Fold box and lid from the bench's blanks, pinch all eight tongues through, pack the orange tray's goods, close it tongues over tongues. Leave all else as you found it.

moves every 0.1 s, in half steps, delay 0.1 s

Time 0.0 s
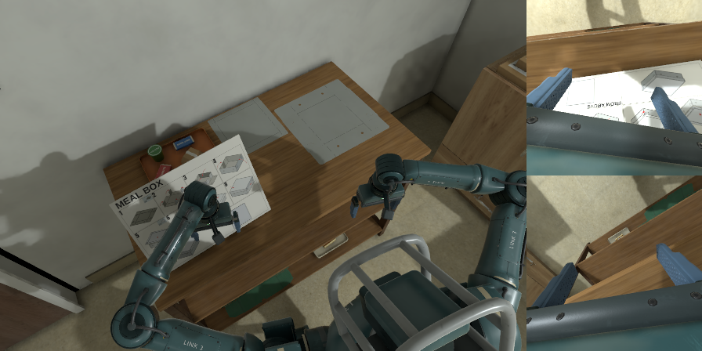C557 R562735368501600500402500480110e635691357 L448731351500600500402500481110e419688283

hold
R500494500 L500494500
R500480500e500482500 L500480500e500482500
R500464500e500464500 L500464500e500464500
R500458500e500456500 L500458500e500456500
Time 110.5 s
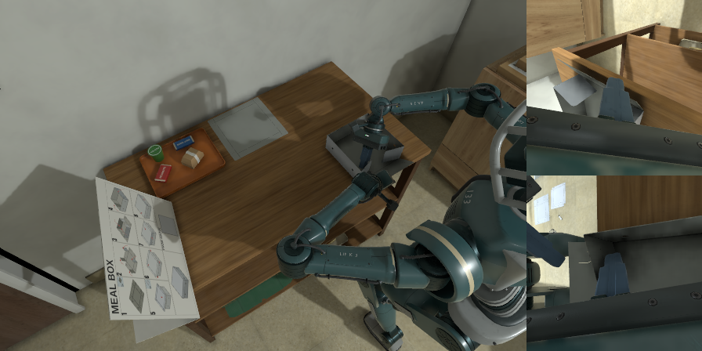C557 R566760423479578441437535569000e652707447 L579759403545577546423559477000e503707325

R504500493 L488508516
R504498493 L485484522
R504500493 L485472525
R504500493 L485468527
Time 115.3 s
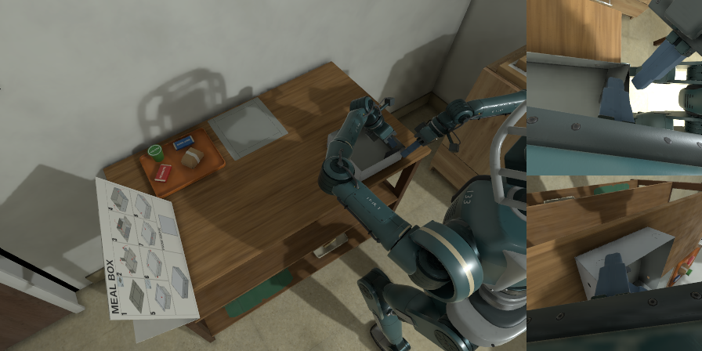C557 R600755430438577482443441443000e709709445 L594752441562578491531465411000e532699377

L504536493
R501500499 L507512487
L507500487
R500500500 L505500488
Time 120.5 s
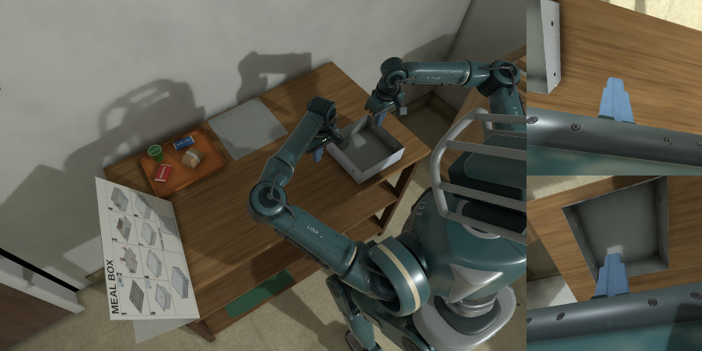C557 R574727444500600500414500449000e651682443 L521727411500600500414500449000e487677346

B512539500
B512539500
B512539500
B512538500
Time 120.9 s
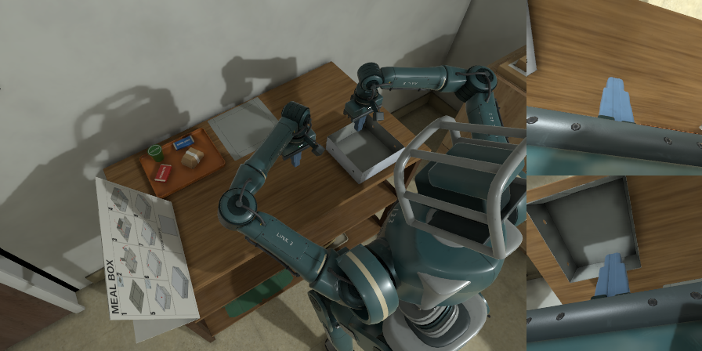C557 R557727440500600500414500449000e634682439 L504727407500600500414500449000e470677342

B512537500
B511535500
B510534500
B510531500
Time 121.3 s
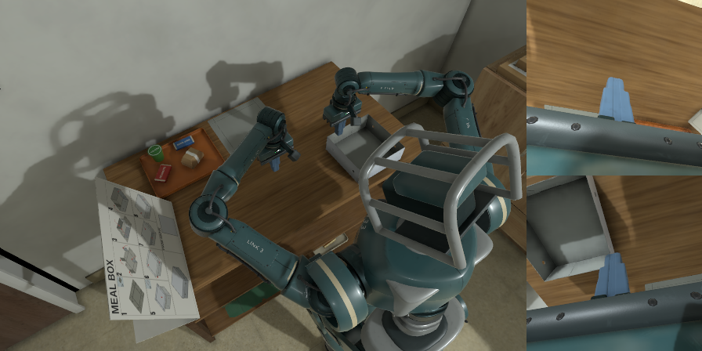C557 R542727436500600500414500449000e618682435 L488727403500600500414500449000e454677339

B509529499
B508525499
B507522500
B506518500
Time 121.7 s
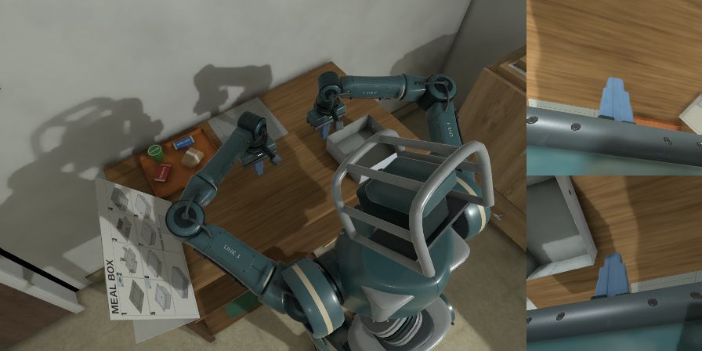C557 R530727433500600500414500449000e606682432 L476727401500600500414500449000e442677336

B504515500
B503511500
B502507500
hold
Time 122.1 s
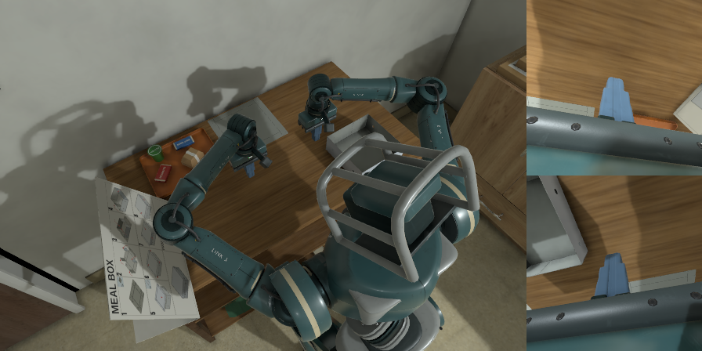C557 R524727432500600500414500449000e599682430 L470727399500600500414500449000e435677334

hold
hold
hold
hold
R471514544513500507500 L485516552514500508500
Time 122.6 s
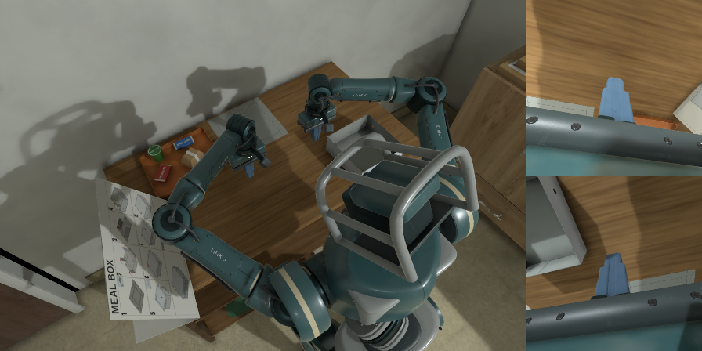C557 R524727432500600500414500449000e598682430 L470727399500600500414500449000e434677334

R440530586525500515500 L470530606526500516500
R426540606529500519500 L463540632532500519500
R426538606532500519500 L463538632533500520500
R425534605532500519500 L464536627536502520500
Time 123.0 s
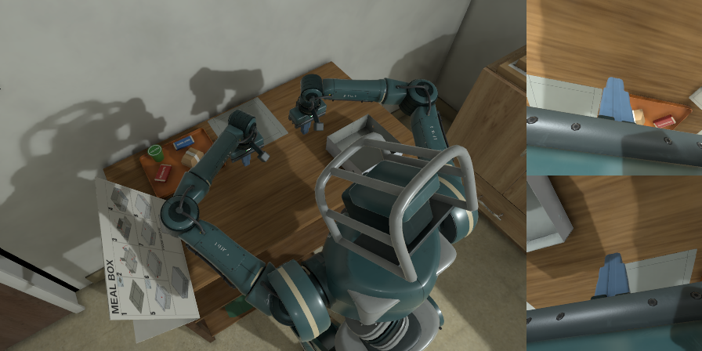C557 R514732446492599513414500449000e593685431 L465732417492599514414500448000e438680341

R425536605532500519500 L463536629536502520500e536520547
R426536606532500519500 L461536630535500521500e543526551
R428534605532500519500 L464534630535500521500
R428534605532500519500 L464534627536502520500
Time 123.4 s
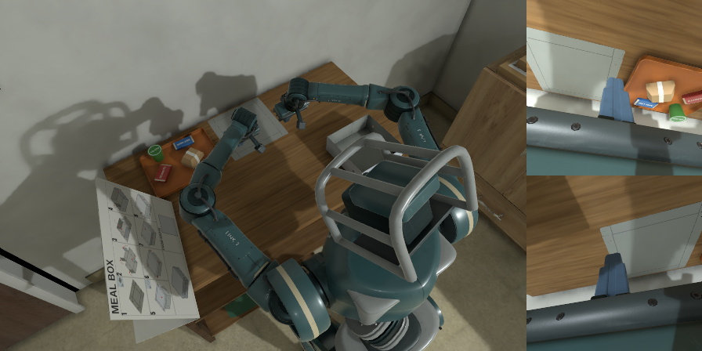C557 R498740467480592534414500449000e582690430 L457739443478590537414500449000e446685352

R432540598530500517500 L467538619535502518500
R456560563520500513500 L479556576522500512500
R483580525 L493578529509500505500
R497592506 L497590506
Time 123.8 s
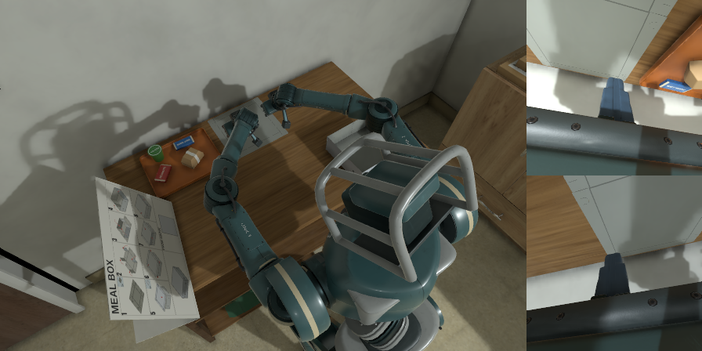C557 R485749486471581550414500449000e570699428 L451749465468578554414500449000e457696362

R500590500 L499590501
R500570500 L501568501
R500542500 L501540501
R500518500 L500518500
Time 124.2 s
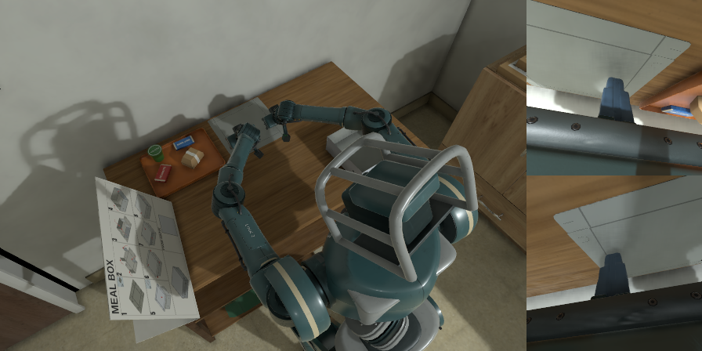C557 R485767486470581551414500449000e569708427 L451767466468577555414500449000e460705364

hold
hold
hold
R508506486491500495500 L507504487494500497500
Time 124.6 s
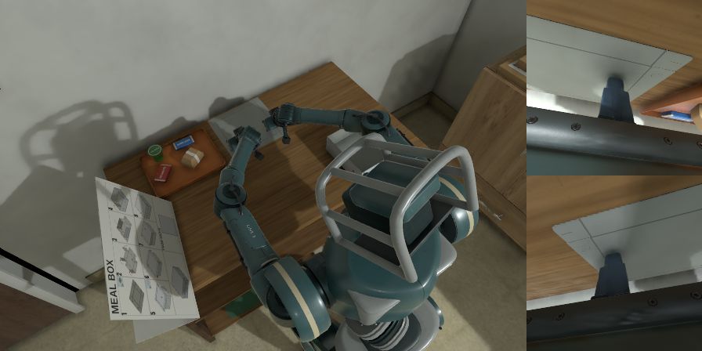C557 R485769486470580552414500449000e568709427 L451769466468577555414500449000e460706364

R513508471483500489500 L512506473487500493500
R517510464480500487500 L516506465483500489500
R517510464480500487500 L516508465481500488500
R517510464478500488500 L517508467480502489500
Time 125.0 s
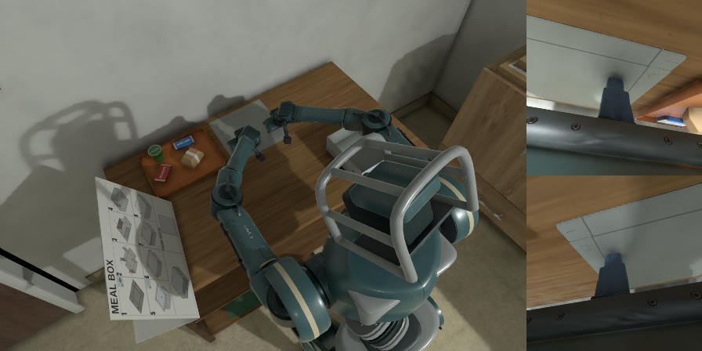C557 R488769481475587543414500450000e569708427 L453769461472583548414500449000e458705363

R517510464478500488500 L517508467478502488500
R517510464478500488500 L517508467480500489500
R518510462480500487500 L516508465481500488500
R518510462481500488500 L516508465481500488500
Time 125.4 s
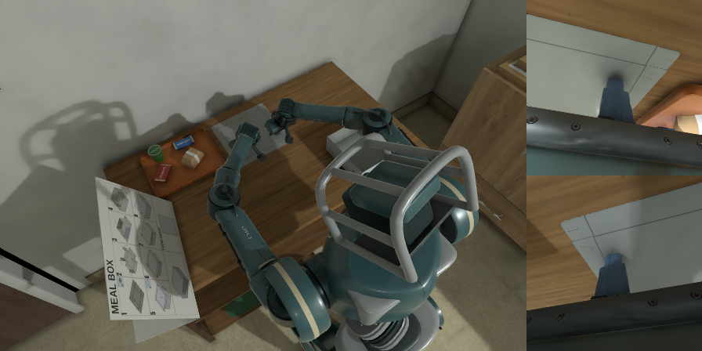C557 R491769474482593531414500450000e569707427 L457769454479591536414500450000e457704362

R517510464480500489500 L516508465480500489500
R517510464480500489500 L517508467480500489500
R518510462481500488500 L517508467483500489500
R518510462481500488500 L516508465483500489500
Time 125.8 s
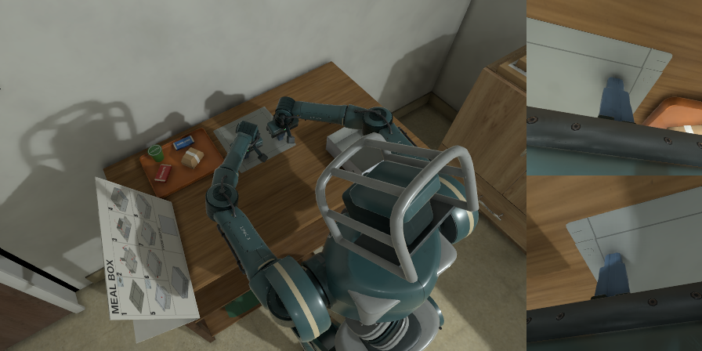C557 R494770467489598519413500450000e569706427 L460769447486596524414500450000e455703362

R518510462481500488500 L516508465481500491500
R517510464481500488500 L516508465480500489500
R517510464483500489500 L517508467481500488500
R517510464484500491500 L516508468483500489500
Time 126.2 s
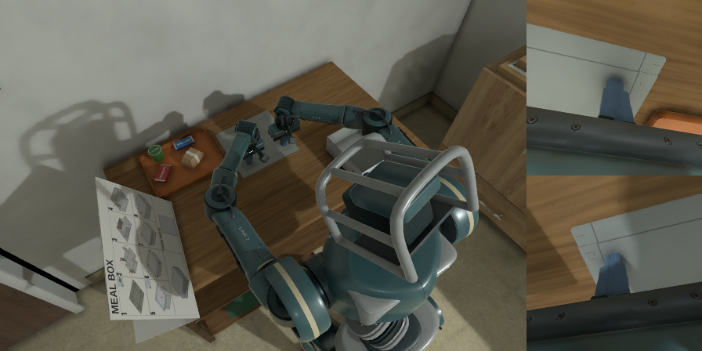C557 R498770460496600507413500450000e568706427 L463770440493599512414500450000e455703361

R517510464487500493500 L516508468484500491500
R517510467 L514508467486500492500
R517508467 L514508467490500496500
R516508468 L516506468494500497500
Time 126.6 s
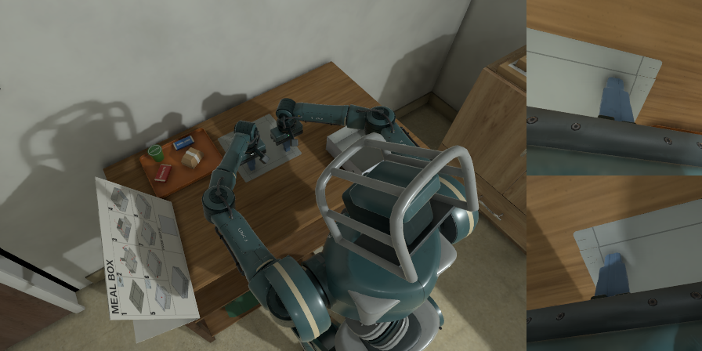C557 R501770454499600501413500450000e571706428 L466770434499600502414500450000e454703360

R516508468 L514508470
R516508468 L513508471
R516508468 L513508468
R516508468 L513508468
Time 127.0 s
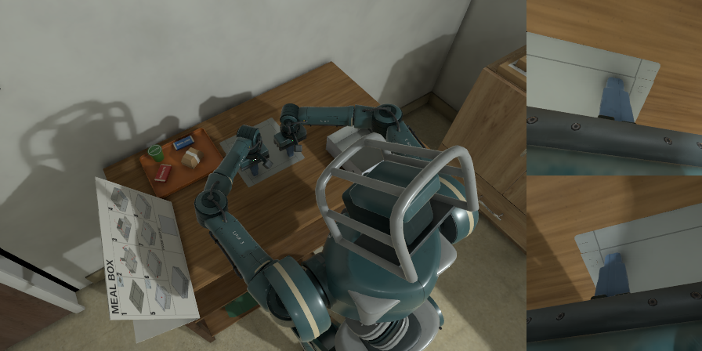C557 R504770447499600501413500450000e576706429 L470770427500600501413500450000e449703357

R516508468e520494505 L513508471
R516508468 L513508471
R516508468 L514508470
R516508468 L513508468
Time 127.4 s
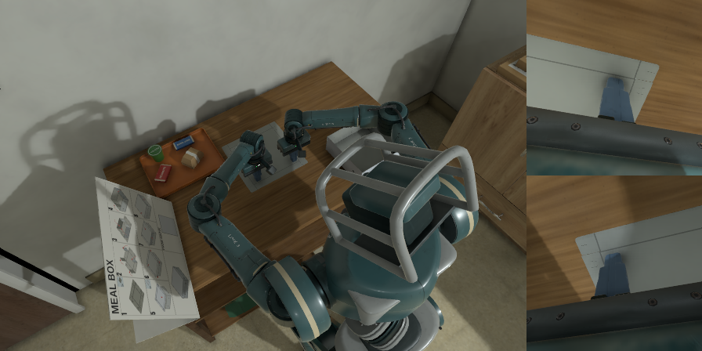C557 R507770441500600501413500450000e581705431 L472770421500600501413500450000e445702353

R516508471 L512508473
R511508480 L506508481497502500500
hold
L500508497
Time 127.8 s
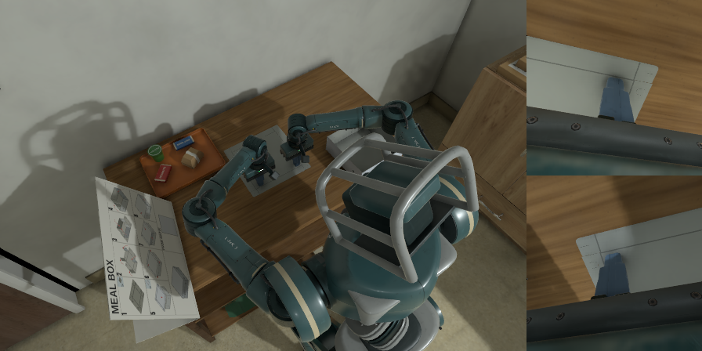C557 R509770437499600501413500450000e584704431 L475770417500600500413500451000e442701351

hold
R501504499 L500504500
R501484499 L499484499
R497462506 L496464507501500501500
R474458549506500503500 L474460549509500505500
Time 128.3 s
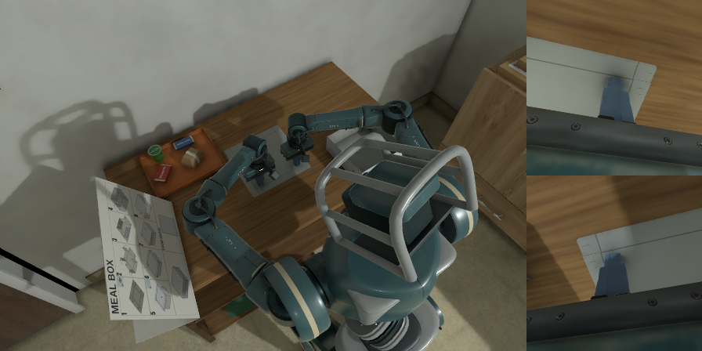C557 R509768436500600500413500450000e584704431 L474768417500600500413500451000e442701351

R448476591510500507500 L450476593516498509500
R434502613514500508500 L435500614519498509500
R436516607514500508500 L438514609519500509500
R459520568 L460516570513500507500
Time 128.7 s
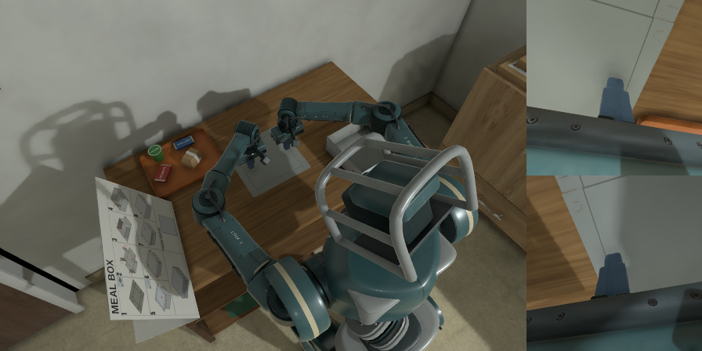C557 R500764452497600506413500450000e575702429 L466764432495600508413500450000e448700356

R486520527 L486516527
R497522506 L497520506503500503500
R499524501 L499524501
R500518500501500501500 L499518501
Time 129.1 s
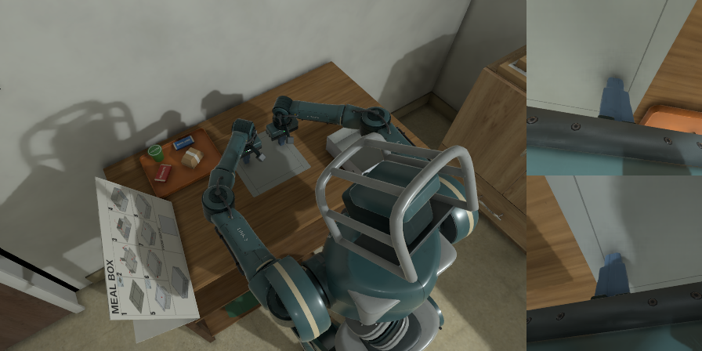C557 R495769461495599510413500450000e567705426 L461769441492599513413500450000e454703360

R500508500
hold
hold
R508508486493500496500 L508506486493500496500
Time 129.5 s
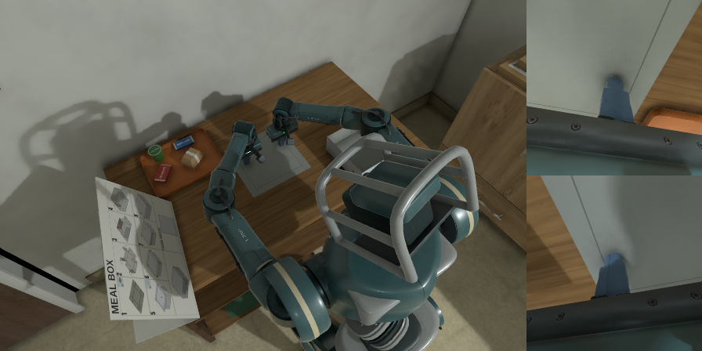C557 R495770461494599510413500450000e567706426 L461770441492599514413500450000e454704360

R514508470486500492500 L516508471484500491500
R518510462484500491500 L518508462481500488500
R518510462488500492500 L518508462483500489500
R518508462 L517508464487500493500
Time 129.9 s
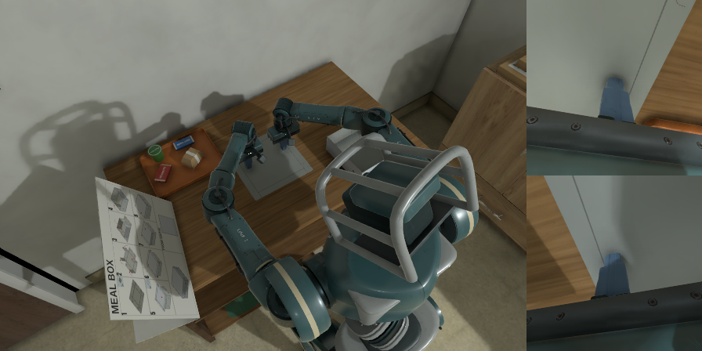C557 R498770455498600502413500450000e568706427 L463770435498600504413500450000e453704360

R518508462 L517508464
R518508465 L516508465e475492483
R517508467496500499500 L516508465
R517508467 L516508465
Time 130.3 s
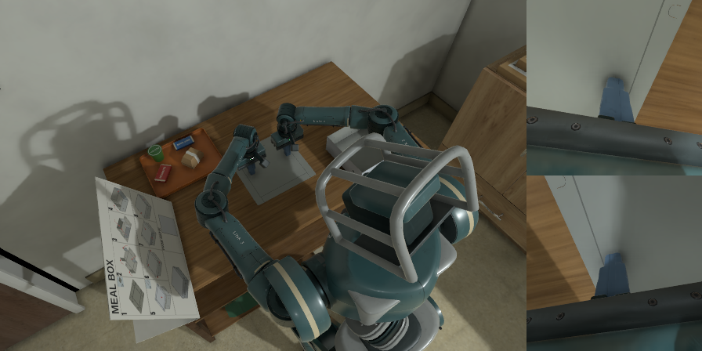C557 R501770448499600501413500450000e573706429 L467770428500600501413500450000e449703357

R517508467499500499500 L516510465
R516508465 L516510465
R516508465 L516510465
R516508465 L516510465
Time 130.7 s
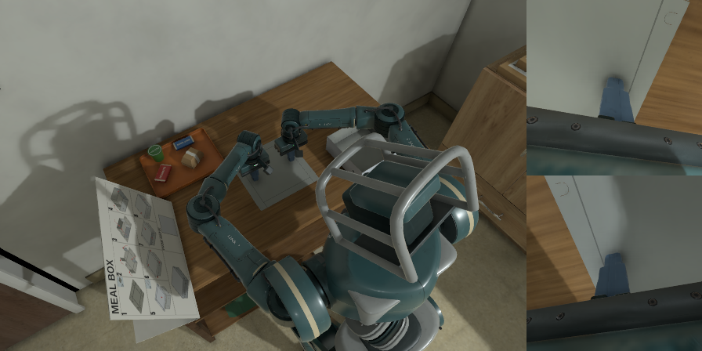C557 R505770442500600501413500450000e578706430 L470770422500600501414500450000e444702353

R518508465 L516510465
R518508465 L517510464
R517508467 L516510465
R516508465 L516510465
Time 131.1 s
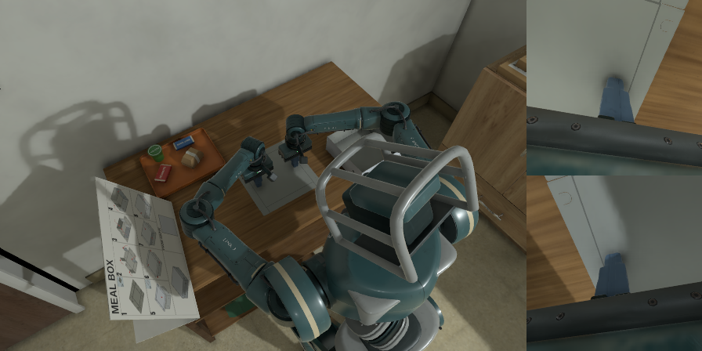C557 R508770435500600501413500450000e582705431 L473770415500600501413500450000e441701349

R516508465 L516510465
R518508465 L517512464
R518508465 L517512464
R517508467 L515512463
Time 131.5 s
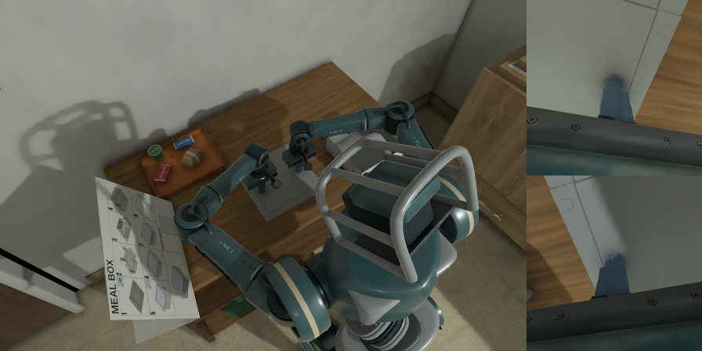C557 R511770428499600501413500450000e586705431 L477770408500600501413501450000e438700346

R516508465 L514512464
R514508467499498499500 L514512464496498499500
R513508471499496499500 L514512467
R508508483 L510512477497498500500
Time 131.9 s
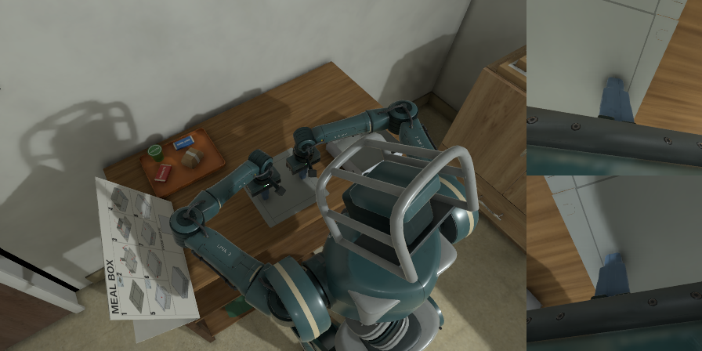C557 R514770422500600501414500450000e588705432 L480770402500600501414501449000e436700343

hold
R501508499
hold
R501508499
R505508494 L505512491
R508508488e507496501 L508512486
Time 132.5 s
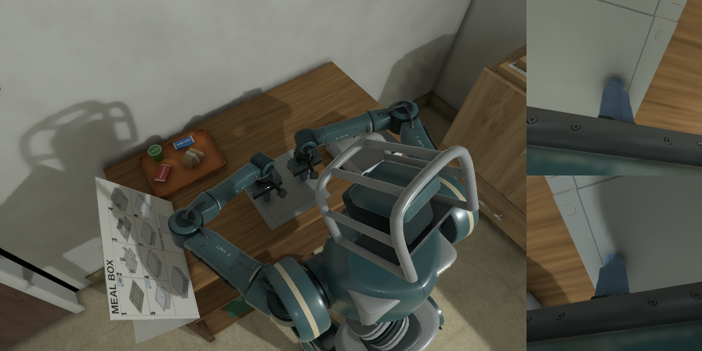C557 R515770420500600500414500449000e589705432 L480770400500600501414500449000e435700342

R509508484499502499500 L508512483497502500500
R509508484 L508512483
R507508490
L504512493499502499500
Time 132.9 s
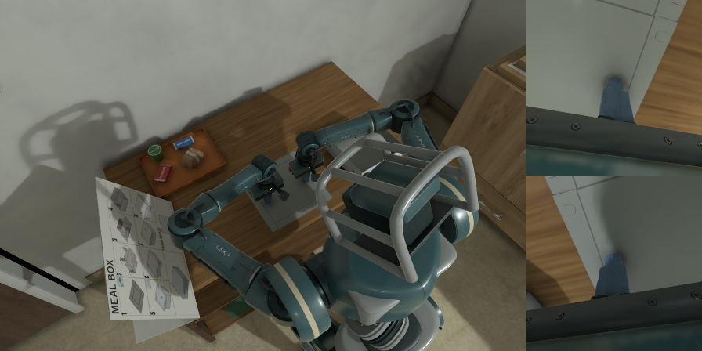C557 R516770418500600500414500450000e590704432 L482770398500600501414500449000e435700342

hold
hold
R503482497500500500540 L501486496
R501460499499506501540 L500462500497494500500
